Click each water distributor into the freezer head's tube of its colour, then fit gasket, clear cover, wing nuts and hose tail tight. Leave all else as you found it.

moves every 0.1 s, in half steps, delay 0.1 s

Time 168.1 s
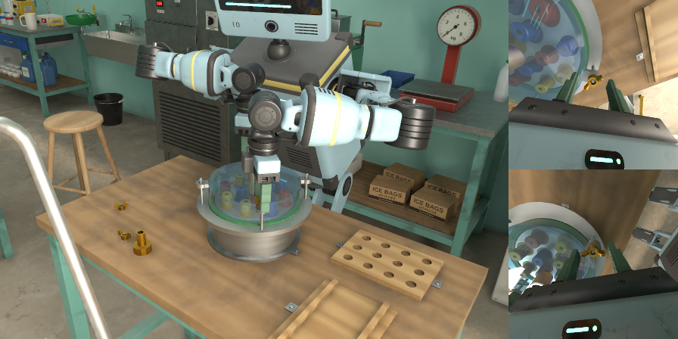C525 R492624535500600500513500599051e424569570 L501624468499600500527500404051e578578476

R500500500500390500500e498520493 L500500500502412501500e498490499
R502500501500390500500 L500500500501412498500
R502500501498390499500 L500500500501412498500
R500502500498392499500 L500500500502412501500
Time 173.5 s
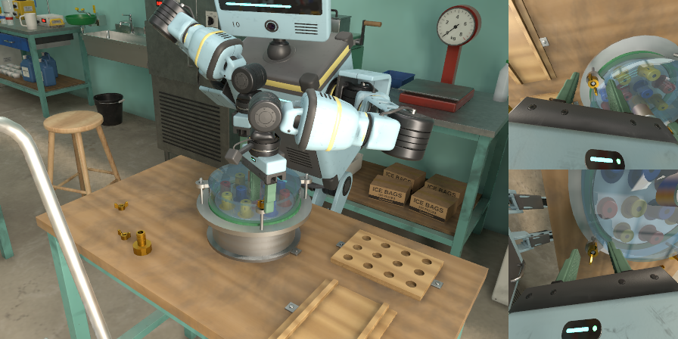C525 R492624535500600500474500403051e436541579 L501624468500600500446500584051e577583475

R500500500500394500500 L500500500502422501500
R500500500500394500500e480532489 L500500500502420501500
R500500500498394499500 L500500500500420500500
R500500500498394499500 L499500502501420498500e497492501
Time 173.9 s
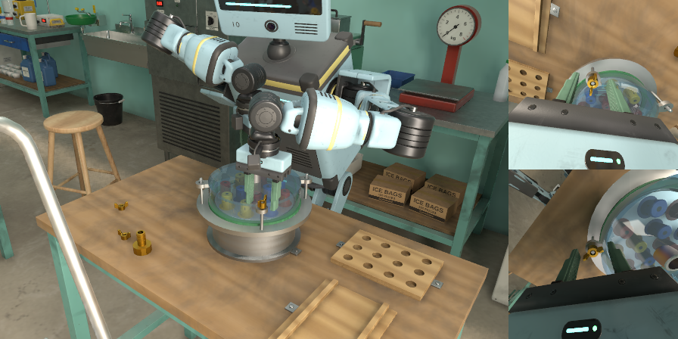C525 R492624535500600500550500414051e431549576 L501624468499600500408499540051e578582475

R500500500500394500500 L499500502502420501500
R500500500499394502500 L498500499502422501500
R499502502499394502500 L501504498503422499500
R500500500500394500500 L500500500500420500500e502494501
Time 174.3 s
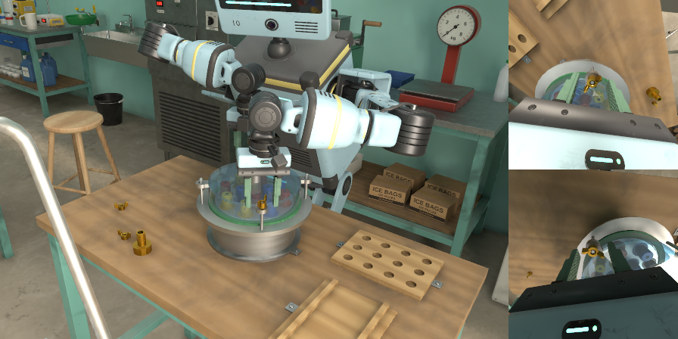C525 R492624535500600500597500475051e427556574 L501624468499600500402499482051e578581475

R500500500500394500500 L500500500500420500500
R500500500500394500500 L500498500500420500500
R500500500498394499500e493522496 L500498500502420501500
R502502501500394500500 L500500500502422501500e504492501
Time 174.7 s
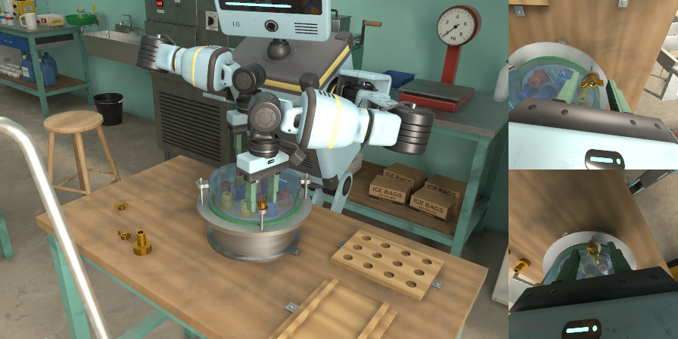C525 R492624535500600500586500551051e425563572 L501624468500600500429499430051e578580475

R500500500500394500500 L500500500501422498500
R502498501500394500500 L500498500500420500500
R499502502500394500500 L499502502502420501500
R500500500500394500500 L500502500502420501500
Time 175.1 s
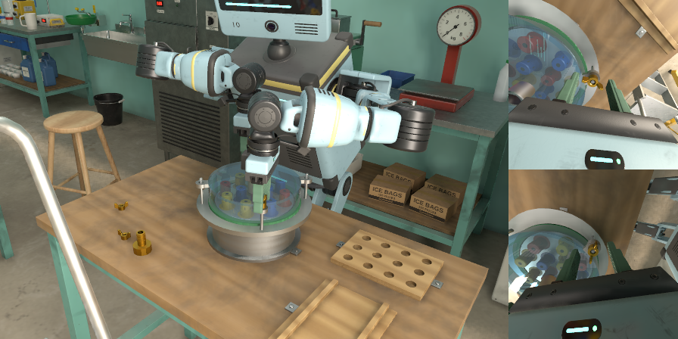C525 R492624535500600500524500597051e424569570 L501624468500600500480500402051e578579475

R500500500500394500500 L500502500501420498500e500488500
R500500500498394499500 L500500500501422498500
R500500500500394500500e497518497 L500498500500422500500
R500500500500394500500 L500502500502420501500
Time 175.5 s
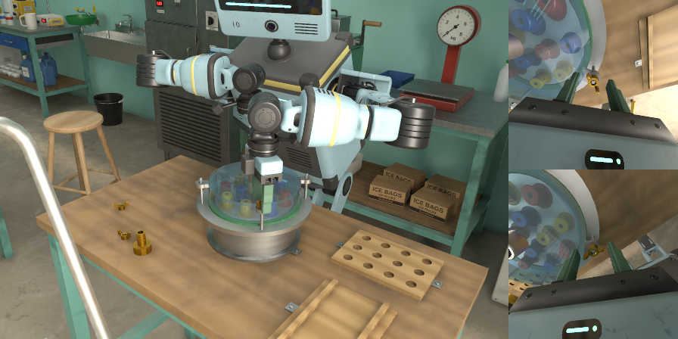C525 R492624535500600500448500585051e423574569 L501624468500600500538500408051e578577476

R502500501500394500500 L500500500502420501500
R500502500500394500500 L500500500500420500500
R500500500500402500500e501512496 L500500500500426500500
R500500500500438500500 L500500500500454500500
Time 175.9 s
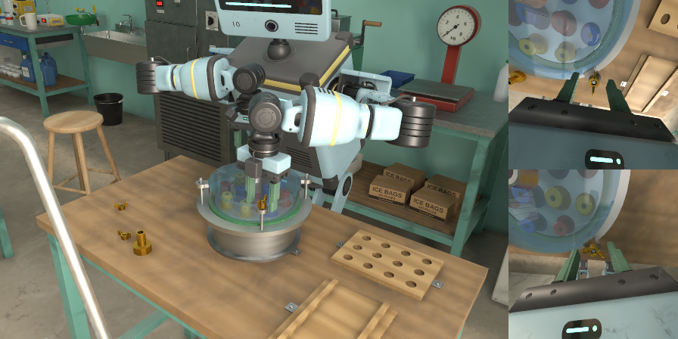C525 R492624535500600500403500523051e424579568 L501625468499600500584500445051e578577476

hold
R500500500500496500500 L499500502500498500500
R500500500500500500460 L499500502501500498460
R500500500500500500460 L500500500501500498460
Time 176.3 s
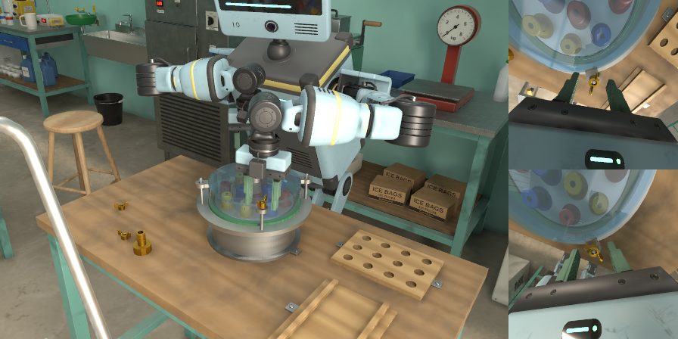C525 R492624535500600500400500495051e424579567 L501625469499600500593501464051e578577476

R500500500500500500460 L500500500500500500465
R500500500500500500472
L497500501
hold
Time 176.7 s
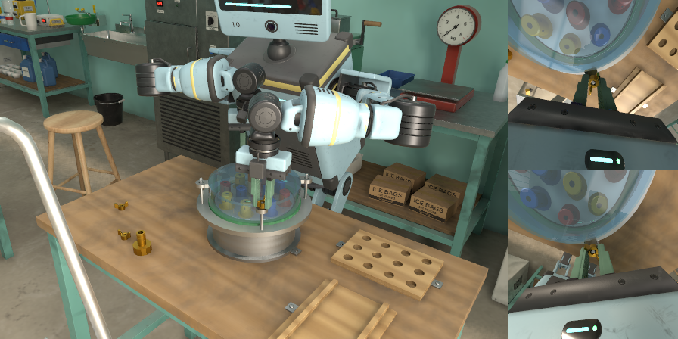C525 R492624535500600500400500495017e424579568 L501625468500600500593500464018e578577476

R502500501498508499500 L497500501501508503500
R502500501500544500500 L497500501499536502500
R502500501500584500500 L497500501499568502500e501502498
R502500501500602500500 L497500501499582502500
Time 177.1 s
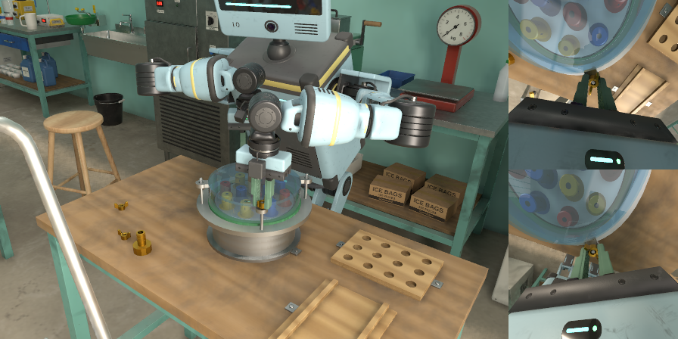C525 R492624535500600500400500509017e424579568 L501625468500600500589500454018e578577476

R502500501500606500500 L497500501499586502500
R500500500500606500500 L497500501499586502500
R500500500500606500500e500478506 L497500501499586502500e501500498
R500500500500606500500 L498500499499586502500
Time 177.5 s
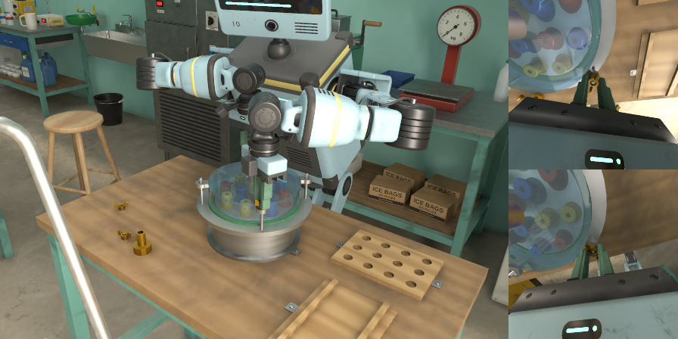C525 R492624535500600500435500576017e424575569 L501625469500600500546500411018e578578476

R500500500500606500500 L498500499499586502500
R500500500501606498500 L498500499497586501500
R500500500501606498500e504472508 L498500499497586501500
R500500500500606500500 L498500499499584502500
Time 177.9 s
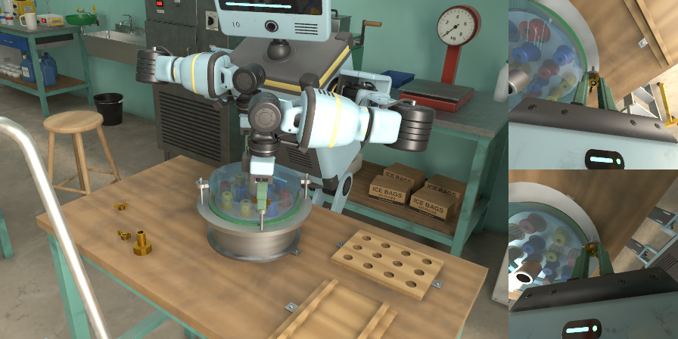C525 R492624535500600500508500600017e424570570 L501625469500600500483500401018e578579475

R500500500502606501500 L498500499499584502500e500500500
R500500500502606501500 L498500499497586501500
R500500500500606500500 L498502499497586501500
R500500500500606500500 L498502499499584502500
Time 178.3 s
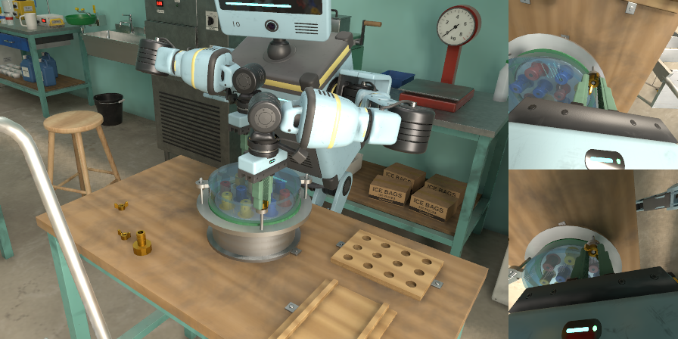C525 R492624535500600500576500565017e425564571 L501625469500600500428500431018e578580475

R500500500501606498500 L498502499499584502500
R500500500501606498500e510470509 L498502499499586502500
R502500501500604500500 L498502499499586502500e500498500
R502500501500604500500 L497502497499584502500
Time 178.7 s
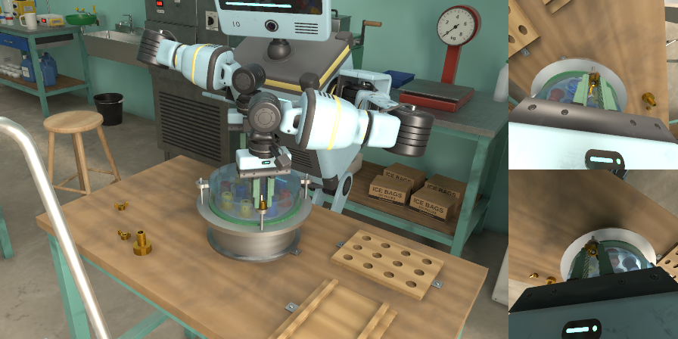C525 R492624535500600500600500492017e426558573 L501625469501600500401501487018e577582475

R502500501501606498500 L496502499499584504500
R502500501501606498500 L496502499499586504500
R502500501501606498500e519462512 L496502499499586502500
R502500501501606498500 L496502499499586502500
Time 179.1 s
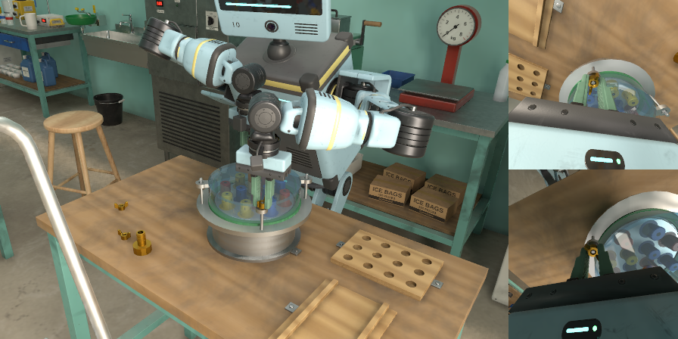C525 R492624535500600500565500424017e429552575 L502625469500600500412500548018e578582475

R503500499501606498500 L496502499499584502500
R503500499501606498500 L496502499499584502500
R503500499500598500534 L496502499499580504534e500498500
R501500498500562500500 L496502499499550504500
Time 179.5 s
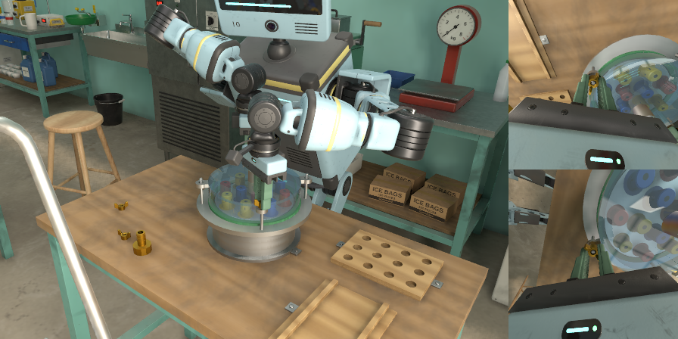C525 R492624535500600500491500400017e434543578 L502625469501600500457500590018e577583475

L498500499499518502500
L500500500
R500500500
hold
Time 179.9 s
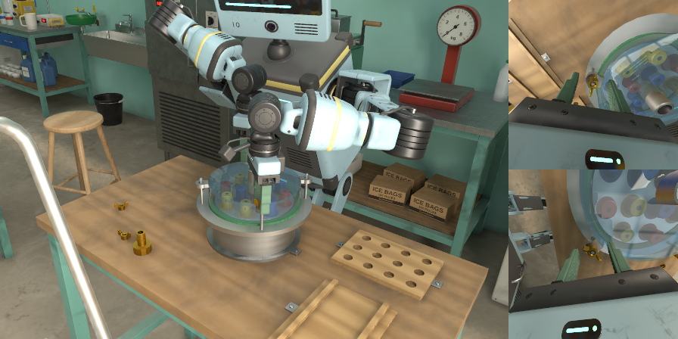C525 R492624535500600500465500406051e436541579 L501625469499600500479500598052e578583475

hold
hold
R500500500500456500500 L500500500501464498500
R500500500500410500500 L500500500501426498500
R500502500500392500500 L498500499502412501500
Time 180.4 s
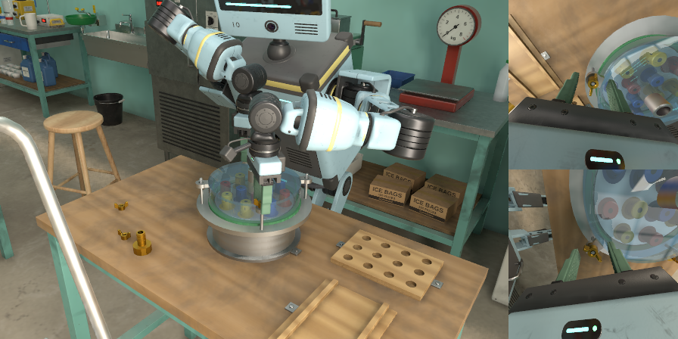C525 R492624535500600500477500403051e435542579 L501625469500600500469500595052e578583475

R500500500500392500500 L498500499502410501500
R501500503500392500500e480532489 L500500500502410501500
R500500500500392500500 L500500500500410500500
R500500500500390500500 L500500500500410500500e504492501
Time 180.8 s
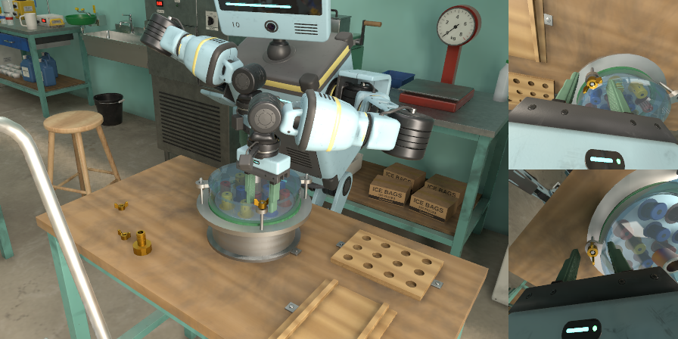C525 R492624535500600500554500416051e430550576 L501625469499600500417499556052e578583475

R500502500500390500500 L500500500503410499500
R500500500500392500500 L500498500503412499500
R500500500498392499500 L500500500500412500500
R500500500498392499500e492526493 L500500500500410500500e505490504
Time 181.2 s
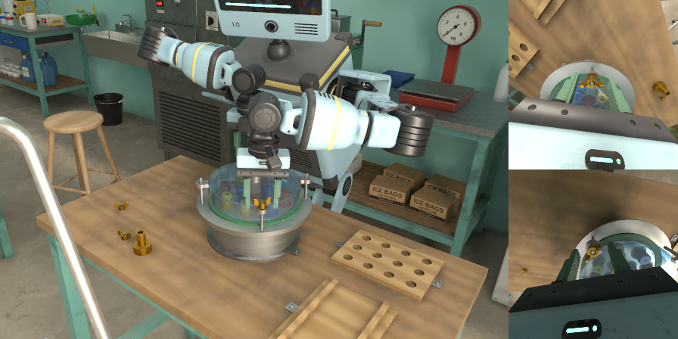C525 R492624535500600500598500481051e427558573 L501625469500600500400500492052e577581475

R501500503500392500500 L500500500502410501500
R502500501500390500500 L500498500502410501500
R500502500500390500500 L500500500501410498500
R500500500498392499500 L500500500501410498500
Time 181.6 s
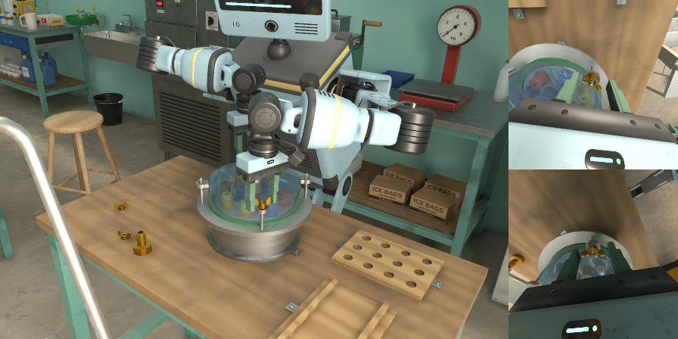C525 R492624535501600500581500559051e425565571 L501625469499600500427500432052e578580475

R500500500498392499500e495520496 L500500500500412500500
R500500500499390502500 L500500500502412501500e506490502
R502500501499390502500 L500500500502410501500
R502500501500392500500 L500498500500410500500
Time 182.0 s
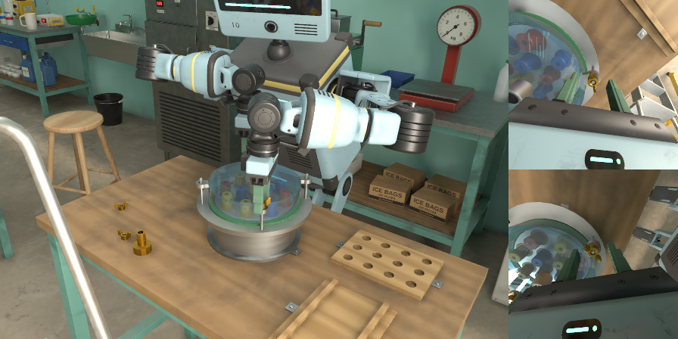C525 R492624535500600500513500599051e424570570 L501625469500600500484500401052e578579475

R500502500500400500500 L500502500500416500500
R500500500500436500500 L500500500500448500500
R500500500500476500500 L500500500500482500500
hold
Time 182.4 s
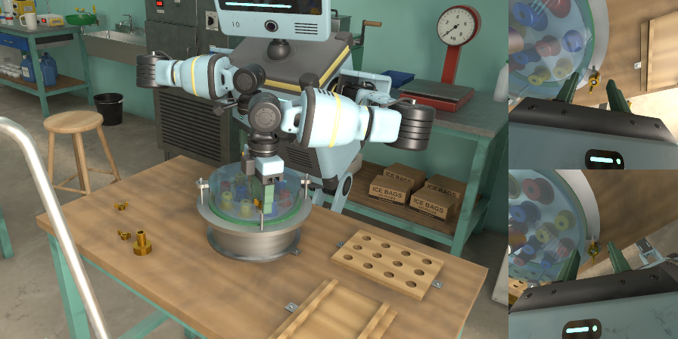C525 R492624535500600500449500586051e424574569 L501625469499600500539500408052e578578476

R500500500500500500460 L500500500500500500460
R500500500500500500460 L500500500500500500460
R500500500500500500460 L500500500500500500464
R500500500500502500470
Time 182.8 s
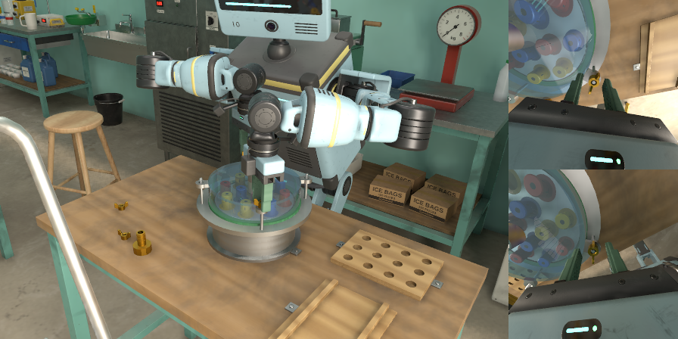C525 R492624535500600500447500585037e424574569 L501625469500600500540500408029e578578476

hold
hold
R501500498500506500500 L500500500500506500500
R501500498500544500500 L500500500500538500500
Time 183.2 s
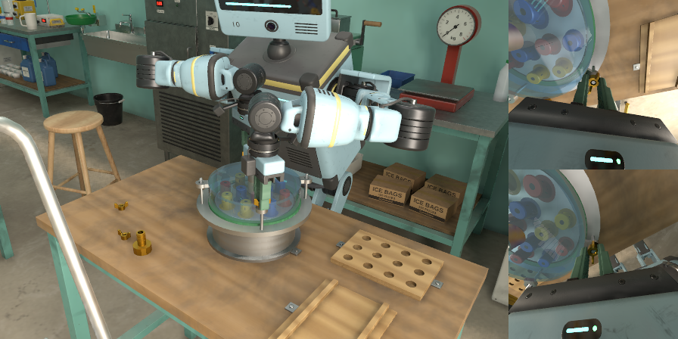C525 R492624535500600500447500585017e424574569 L501625468500600500540500409017e578578476

R501500498500586500500 L500500500500572500500
R500500500500606500500e502474507 L500500500500586500500e500498500
R500500500500608500500 L500500500500588500500
R500500500500608500500 L500500500498590499500
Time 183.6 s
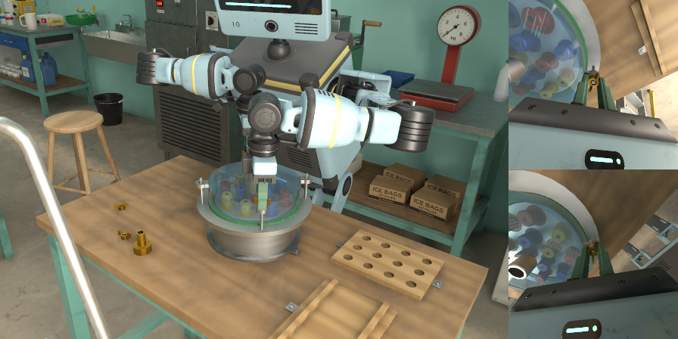C525 R493624535500600500497500600017e424571569 L501625469500600500498500400017e578579476

R500500500500608500500 L501500498497590501500
R499500502500608500500e503470509 L501500498497590501500
R499500502500608500500 L499500497497590501500
R499500502503608499500 L499500497497590501500
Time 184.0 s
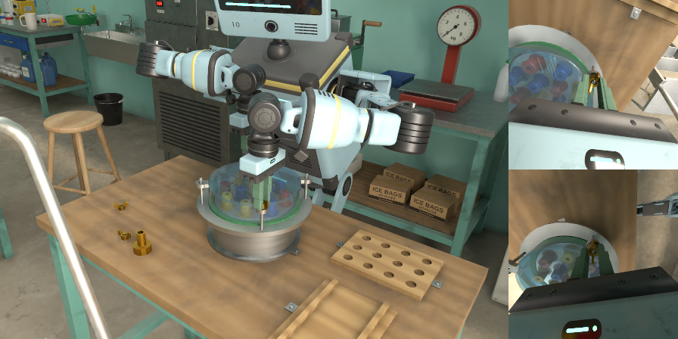C525 R492624535500600499570500572017e425566571 L501625469500600500436500423017e578580475

R501500503503608499500 L499500497497590501500e500500500
R501500503502610501500 L499500496497590501500
R501500503500610500500 L497500495497590501500
R503500503501608498500e513464511 L497500495497588501500
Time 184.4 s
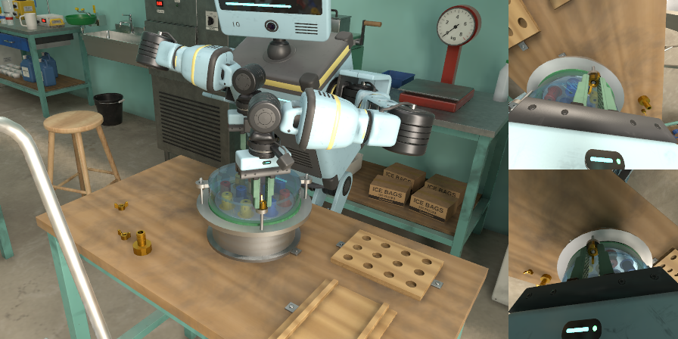C525 R492624535500600499600500499017e426560573 L501625469500600500402500479017e578581475

R503500503503608499500 L497500495499588504500
R503500503503608499500 L497500497499590504500
R504500501501608498500 L495500496497590503500e500498500
R504500501501608498500 L495500496497590503500
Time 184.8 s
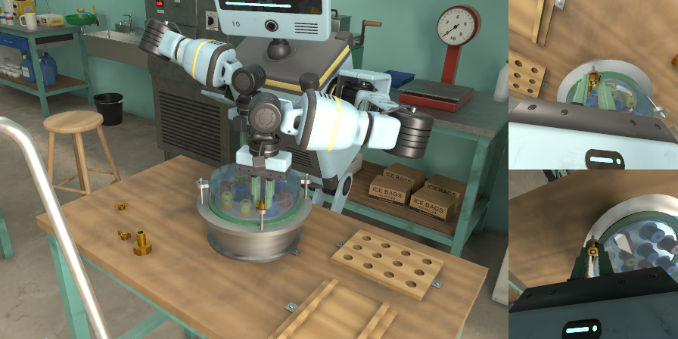C525 R492624535500600499568500427017e429552575 L502625469500600501410500544017e578583475

R504500501501608498500 L495500496499590504500
R504500499501608498500e527458513 L494500498499590502500
R504500499501600498534 L494500498499584502534
R504500499501564498500 L494500498499554502500
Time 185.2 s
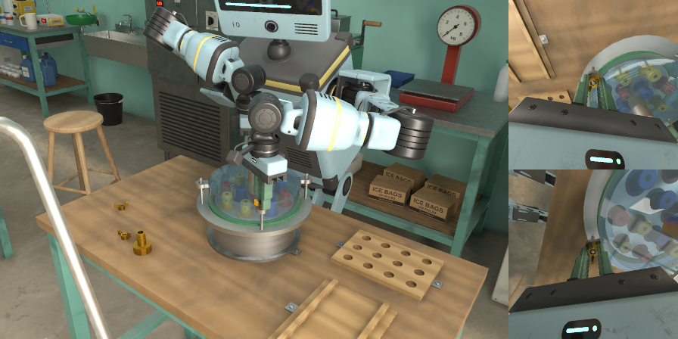C525 R492624535500600500494500400017e433545578 L502625469500600500457500590017e578583475

R503500499500524500500
L500500500
R500500500
hold
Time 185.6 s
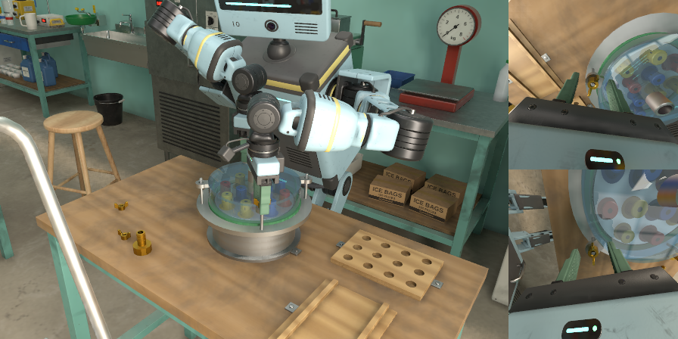C525 R493624535500600500466500406051e436541579 L501625468500600500480500598051e577583475

hold
hold
R500500500500456500500 L500500500500456500500
R500500500500410500500 L500500500500412500500
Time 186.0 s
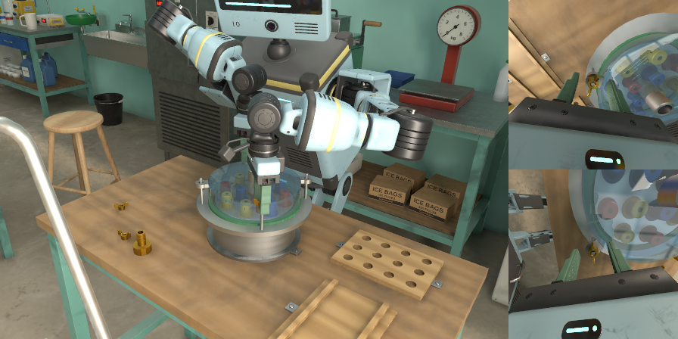C525 R493624535500600500470500405051e436541579 L501625469500600500476500597051e577583475

R498500499500394500500 L500500500502394501500e502494501
R500500500500394500500 L500500500502394501500
R500500500500392500500 L500500500502394501500
R500500500498392499500 L500500500503394499500
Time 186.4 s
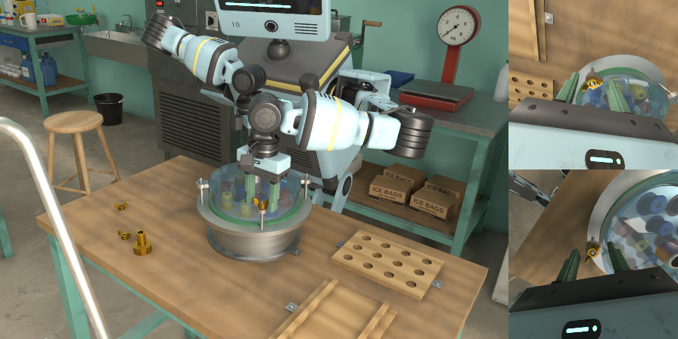C525 R493624535500600500546500411051e431549576 L501625469499600500415499552051e578582475

R500500500498394499500 L500500500503392499500e497488501
R499500502500394500500 L500500500500392500500
R500502500499392502500e492526491 L500500500500394500500
R502502501500392500500 L500502500502394501500
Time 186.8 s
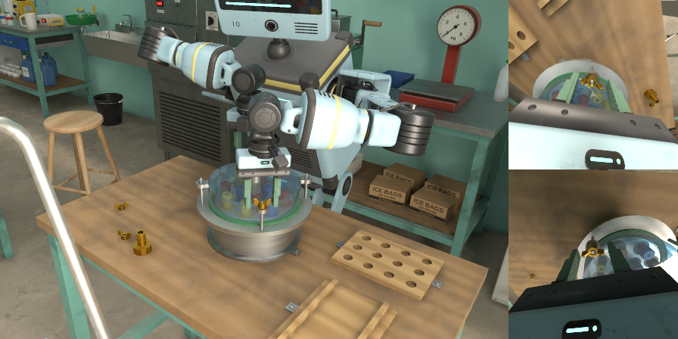C525 R492624535500600500596500471051e427557573 L501625469499600500403499475051e578581475

R502500501500392500500 L500500500502394501500
R500500500498394499500 L500498500500394500500e499486502
R500500500498394499500 L500500500503394499500
R500500500500392500500 L500500500502392501500
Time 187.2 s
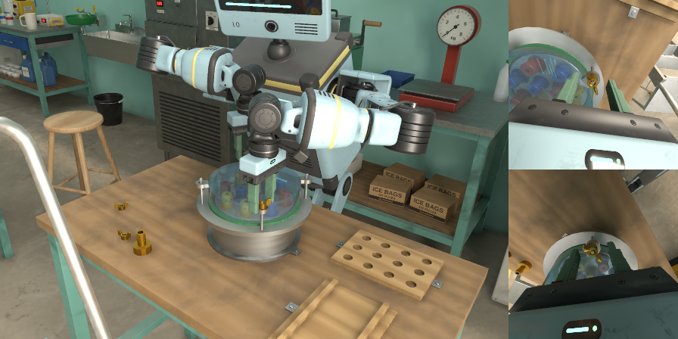C525 R492624535500600500588500548051e425563571 L501625468499600499449499414051e578580475

R500502500500392500500 L500502500503392499500
R500500500500394500500e497520495 L500500500501394498500
R500500500500394500500 L500500500500394500500e504488501
R502498501498392499500 L500500500500394500500
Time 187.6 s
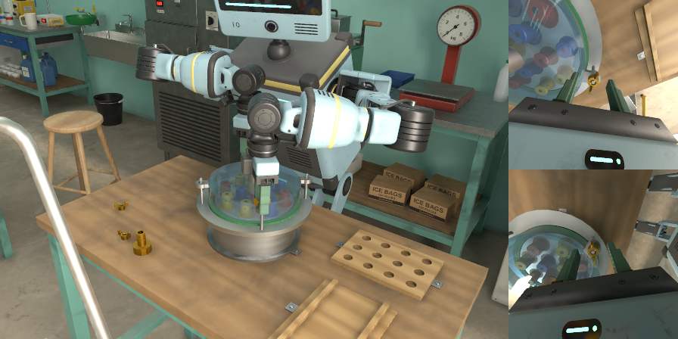C525 R492625535500600500527500596051e424569570 L501625469500600500526500403051e578579475

R502500501498392499500 L500496500502392501500
R498502499500394500500 L499502502503392499500
R500500500500394500500 L500500500502394501500
R500500500500392500500 L500500500500394500500e503488503
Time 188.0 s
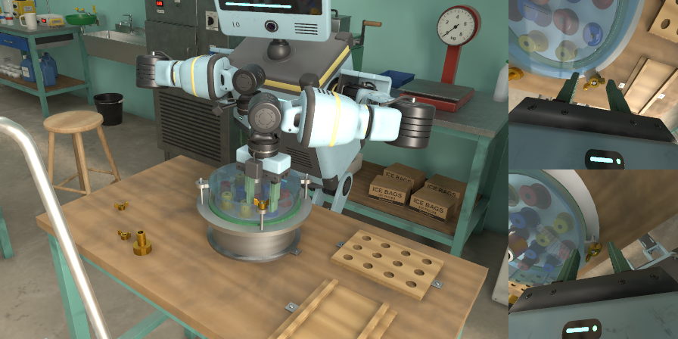C525 R492624535501600500450500586051e424574569 L501625469500600500587500451051e578577476

R500500500497392501500e499514497 L500500500501394498500
R500500500498392499500 L500500500503394499500
R500500500500394500500 L500500500502392501500
R500502500500394500500 L501502498500392500500
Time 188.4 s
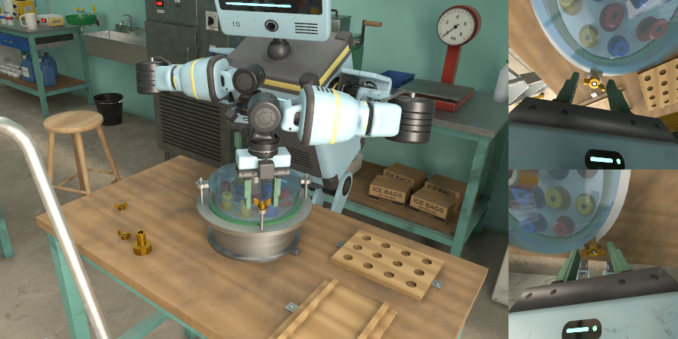C525 R492624535501600500403501523051e423578568 L501625469500600500596500528051e578575476

R500500500500392500500 L500498500500394500500
R499500502500400500500 L499498502502402501500e501490503
R500500500500438500500 L500500500502438501500
R500500500497476501500 L500500500501476498500
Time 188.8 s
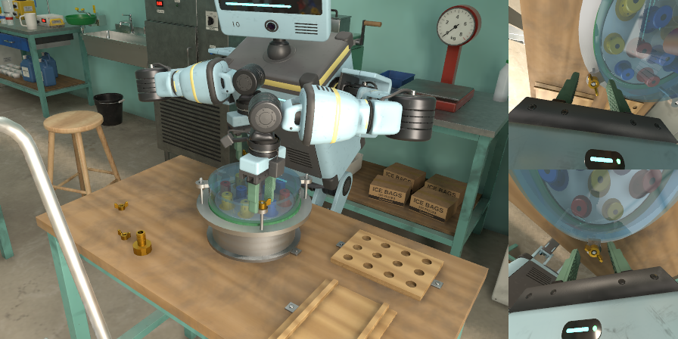C525 R492625535501600500412501452051e424583567 L501625469499600500552501585051e578574476

L500500500
R500500500500500500460 L500500500500500500460
R500500500502502501460 L500500500500502500460
R500500500500502500460 L500500500500502500466
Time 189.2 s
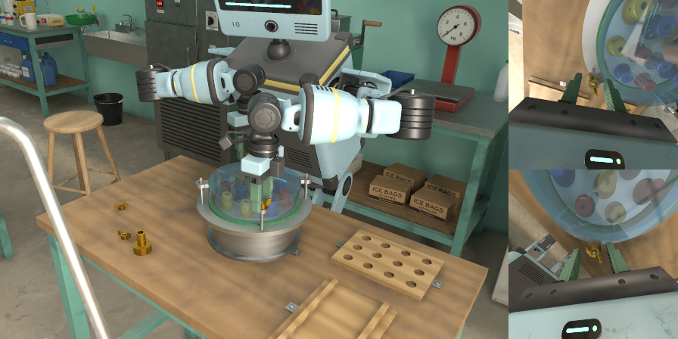C525 R492625535500600500415500448040e424583567 L501625469500600500548500588034e578573477

hold
hold
hold
R503500503503504499500 L499500497499506502500
R501500503503528499500e499490502 L499500497499544502500
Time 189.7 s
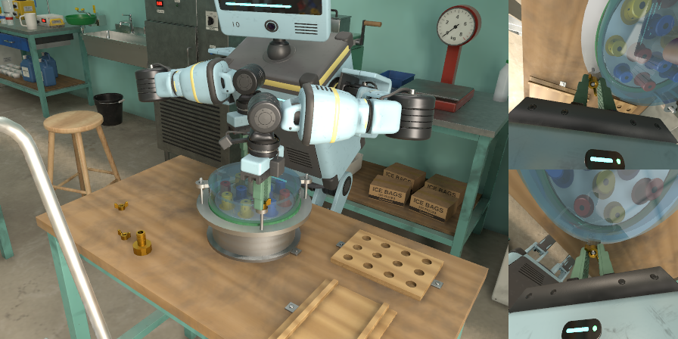C525 R492625535500600499414500449017e424583567 L501625469500600500549500587017e578573477

R502500501500554500500 L499500497499586502500
R504500501500568500500 L499500497497606501500
R504500501501572498500 L499500497497610501500e503508499
R504500501501572498500 L499500497497610503500
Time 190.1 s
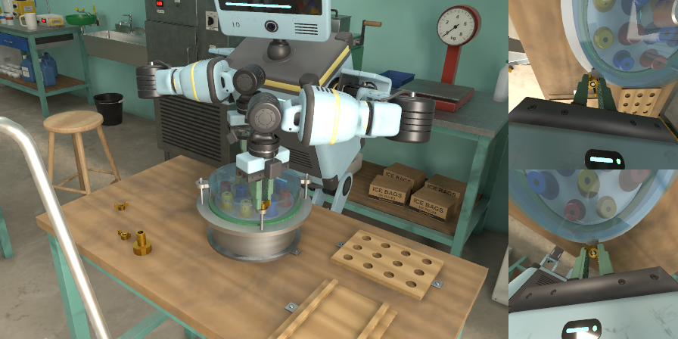C525 R492625535500600499402499479017e424581567 L501625469500600501586499552017e578575476

R504500501501572498500 L497500497497610503500
R504500501501572498500 L497500497497610503500e498504499
R504500501501570498500 L497500497499610504500
R504500501501570498500 L495500496499610504500
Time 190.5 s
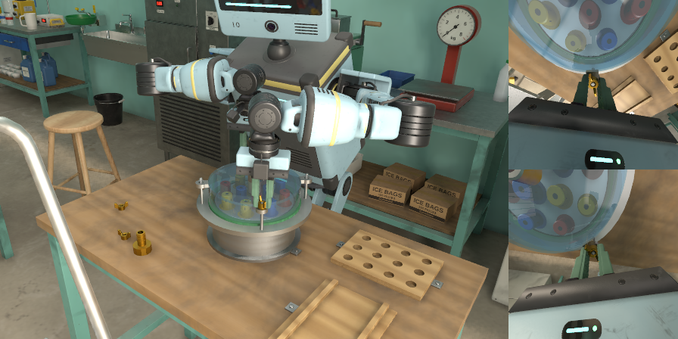C525 R492625535499600499405500532017e424579568 L502625469501600500597499474017e578577476

R504498501501572498500 L495500496499610504500
R504498501501572498500 L495500496499610504500e503504499
R504498501501572498500e501480504 L495500496499610504500
R504498501501572498500 L494500498499612504500
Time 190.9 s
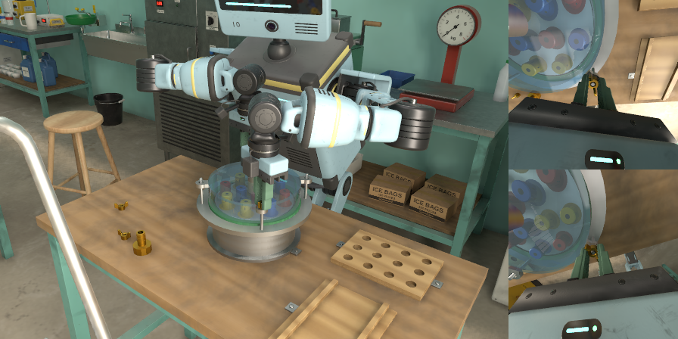C525 R492625535499600499433500575017e424576568 L502625469501600500548500412017e578578476

R504498501501570498500 L494500498499612504500
R504498501501570498500 L494500500499610504500
R504498501501574498500 L494500500499610504500
R502498501501576498500 L494500500499610504500e498502499
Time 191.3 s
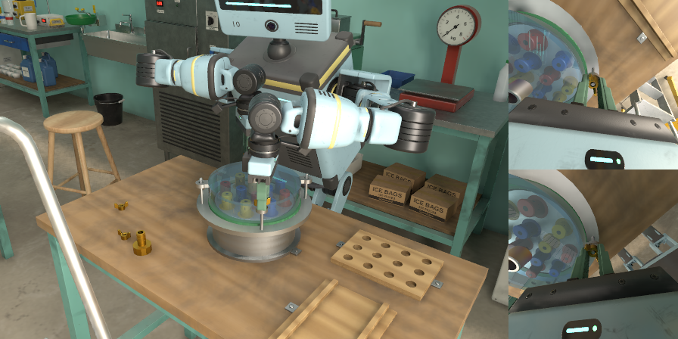C525 R492625535500600500478500597017e424573569 L502625468501600500470501405017e578580475

R502498501501576498500 L494500500499612504500
R502498501501578498500 L493500502499614502500
R502498501501578498500e504476506 L496502501499612502500
R502498501501580498500 L496502501499600502500
